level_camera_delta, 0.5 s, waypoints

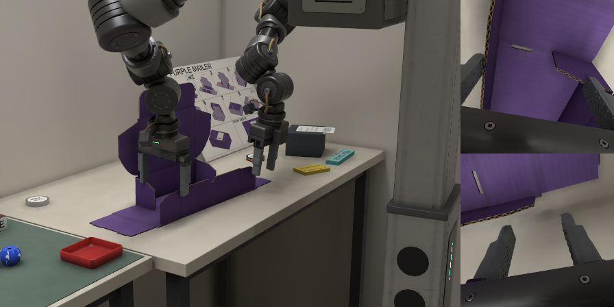R 87 477 1710, -12 99 9, 61 0 80, 53. L -149 466 1534, -2 99 11, -81 -8 57, 110. Base. Camera 540, 0 25 97, 100 0 0

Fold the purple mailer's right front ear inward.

R472520530500500500500 L500514499496501495500 B500500500
